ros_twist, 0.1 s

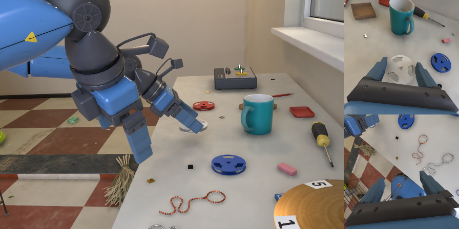R 442 40 157, 8 42 -90, 61 -74 -29, 94. L 580 337 57, 72 4 -70, 6 -100 0, 75. Base. Camera 522 -426 355, 0 94 -34, 100 -2 -7

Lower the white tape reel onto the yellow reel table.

right_twist: {linear: {x: 0.000, y: 0.000, z: 0.000}, angular: {x: 0.00, y: 0.00, z: 0.00}}
right_gripper: {position: 0.094}
left_twist: {linear: {x: -0.086, y: 0.009, z: 0.191}, angular: {x: 0.01, y: 0.02, z: -0.57}}
left_gripper: {position: 0.071}
cmd_vel: {linear: {x: 0.000, y: 0.000}, angular: {z: 0.00}}
